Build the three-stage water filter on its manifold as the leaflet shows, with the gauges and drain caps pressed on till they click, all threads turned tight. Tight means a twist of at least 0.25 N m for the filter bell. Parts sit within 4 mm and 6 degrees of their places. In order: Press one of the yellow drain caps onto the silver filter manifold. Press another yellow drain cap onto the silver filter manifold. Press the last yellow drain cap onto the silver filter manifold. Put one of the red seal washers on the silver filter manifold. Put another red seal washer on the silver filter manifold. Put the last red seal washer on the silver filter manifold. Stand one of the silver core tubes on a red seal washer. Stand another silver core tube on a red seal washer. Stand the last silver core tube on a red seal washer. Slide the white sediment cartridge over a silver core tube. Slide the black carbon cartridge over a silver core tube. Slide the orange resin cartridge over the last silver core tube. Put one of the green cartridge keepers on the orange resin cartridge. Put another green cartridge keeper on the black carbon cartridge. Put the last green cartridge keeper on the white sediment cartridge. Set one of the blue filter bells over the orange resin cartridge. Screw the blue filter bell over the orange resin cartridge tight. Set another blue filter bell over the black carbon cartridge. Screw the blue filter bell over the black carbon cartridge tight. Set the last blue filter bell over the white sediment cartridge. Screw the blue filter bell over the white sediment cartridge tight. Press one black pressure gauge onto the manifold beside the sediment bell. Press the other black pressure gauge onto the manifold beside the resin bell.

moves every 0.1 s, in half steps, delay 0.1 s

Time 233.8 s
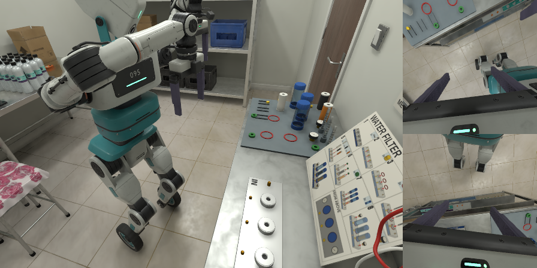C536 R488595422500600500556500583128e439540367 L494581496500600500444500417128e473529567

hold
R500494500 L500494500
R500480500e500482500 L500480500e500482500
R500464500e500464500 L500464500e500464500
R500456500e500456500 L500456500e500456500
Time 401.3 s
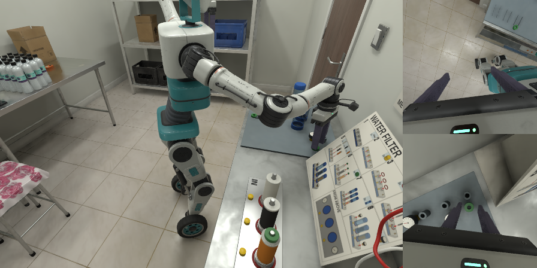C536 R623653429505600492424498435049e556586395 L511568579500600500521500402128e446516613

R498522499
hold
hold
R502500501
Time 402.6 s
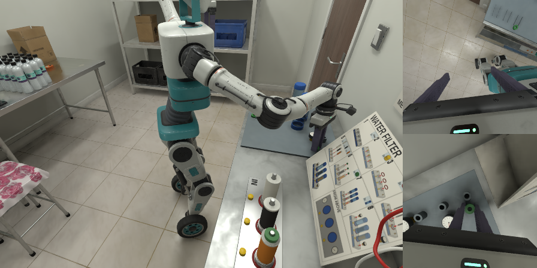C536 R623655429506600492424499435029e555587394 L511568579500600500521500402128e446516613

R483426489
R470416476
R455418463
R441428453
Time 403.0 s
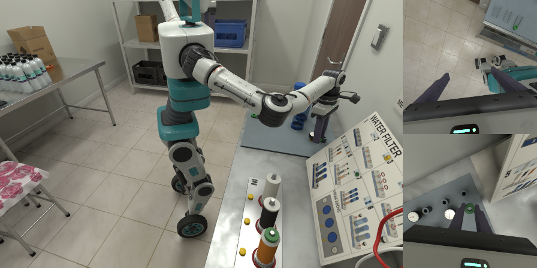C536 R620640426507599492424500435029e553582389 L511568579500600500521500402128e446516613

R434436447
R430446441
R427454436501498502500
R426460432
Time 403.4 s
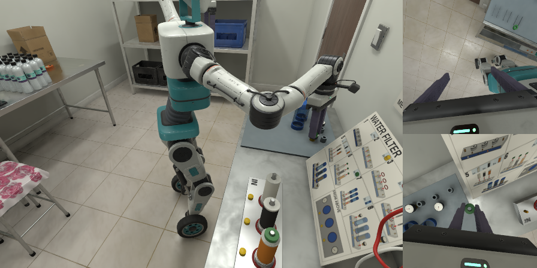C536 R606626415507599492424500435029e542575377 L510568579500600500521500402128e446516613

R427466430
R428470428
R429472424499498502500
R429474422
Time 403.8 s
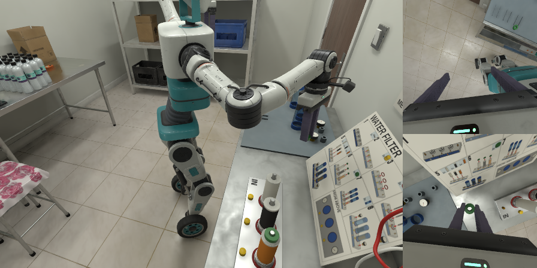C536 R590618399506599492425500434029e523565365 L511568579500600500521500402128e446516613

R432478421
R434480420e404454492
R435480418499498502500e404458500
R437480417e412462507
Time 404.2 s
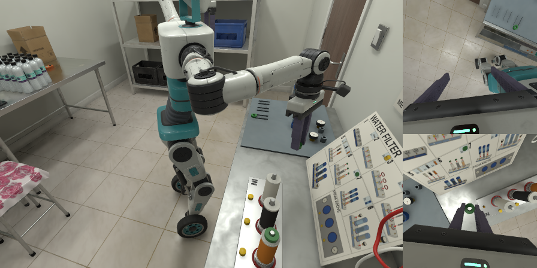C536 R575613382506599492425499433029e501553361 L510568579500600500521500402128e446516613

R440480415e417470511
R442484414500500500500e427478514
R441486411e437484515
R443488410e450490514
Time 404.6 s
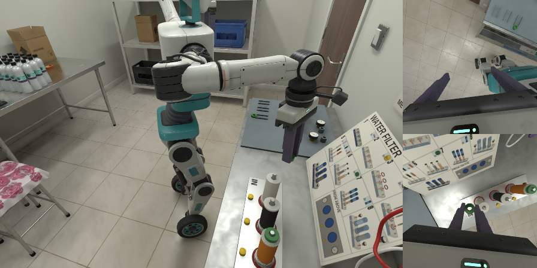C536 R562609363506600492426499433029e483546363 L510568579500600500521500402128e446516613

R446494409499498502500e459494513
R451502412e470498510
R459510421e477500508
R470518441e486502504
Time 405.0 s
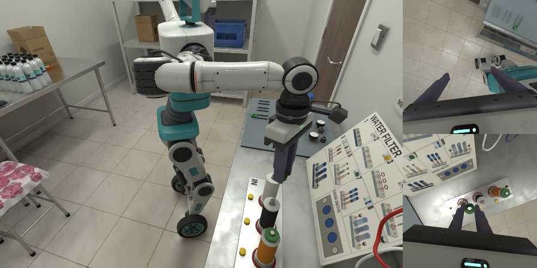C536 R550608344506600493427500432029e473544366 L510568579500600500521500402128e446516613

R483526468e491506502
R494522486498500499500
R499510496
R500502500
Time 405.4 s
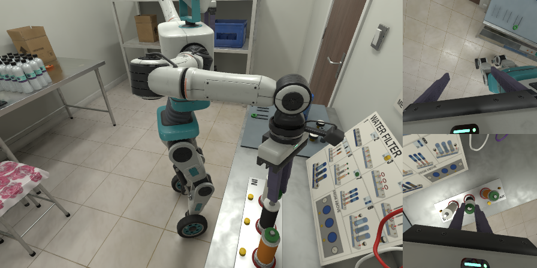C536 R546613335506600493427499432029e471545366 L511568579500600500521500402128e446517613

hold
hold
R498512501
R498524501
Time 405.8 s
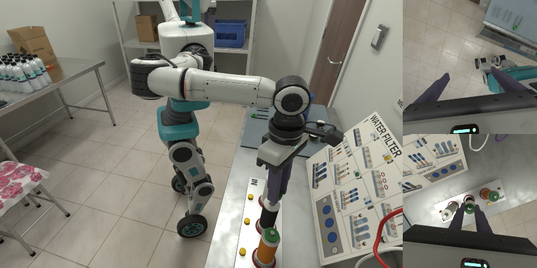C536 R545614335506600492427499432029e471545366 L510568579500600500521500402128e446516613

R500528500
R500526500
R500524500
R499522502
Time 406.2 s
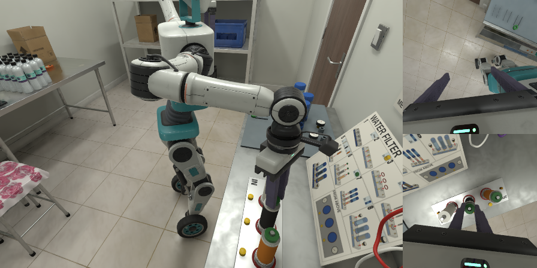C536 R545619335506600493427499432029e471546366 L511568579500600500521500402128e446516613

hold
R500504500
hold
hold
R500502500500500500516
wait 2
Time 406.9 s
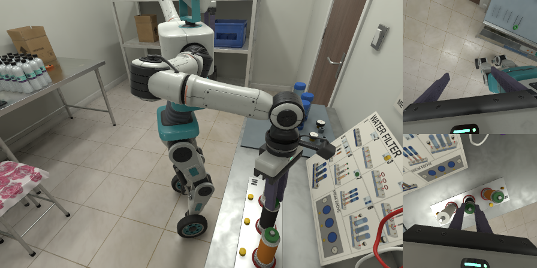C536 R545621335506600492427499432029e471546366 L510568579500600500521500402128e446516613

hold
hold
hold
R500488500
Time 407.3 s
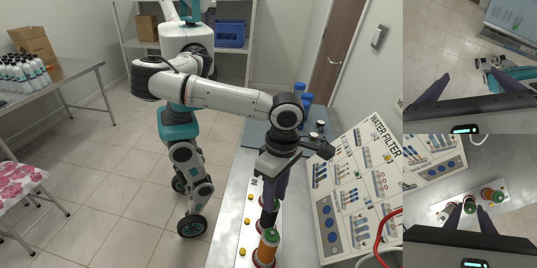C536 R545621335506600492427499432045e471546366 L511568579500600500521500402128e446517613

R502468501
R507454519
R516448551502498501500e502494501
R525456578501496502500e511496497
